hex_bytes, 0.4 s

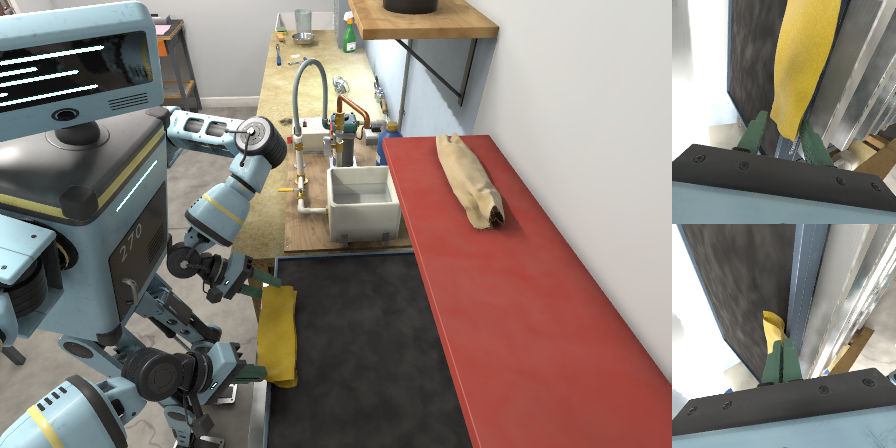R -146 713 358, 65 68 34, -60 73 -32, 2. L -153 730 578, 84 55 5, -55 84 -3, 46. Base. Camera 746, 0 67 74, 100 0 0

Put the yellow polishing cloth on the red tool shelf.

800800800800800800FFF7FF7C87BF7ED8247F695B800800800
